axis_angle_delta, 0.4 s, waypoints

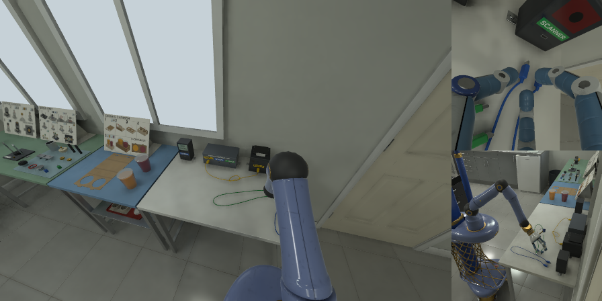R 673 -39 79, 75 -36 -56, -26 -93 25, 22, tips 0 -19 147, 16 10 146, -16 9 146. Base. Camera 25 169 779, 77 16 -62, 20 -98 0

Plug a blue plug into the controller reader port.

position: -0.9 -1.6 -3.0; rotation: -0.78 0.62 0.01 10.3; gripper: 2.2; thumb: 0.0 0.0 -0.1; index: 0.1 -0.1 0.0; middle: 0.0 0.0 0.0
base: 0.0 0.0 0.0
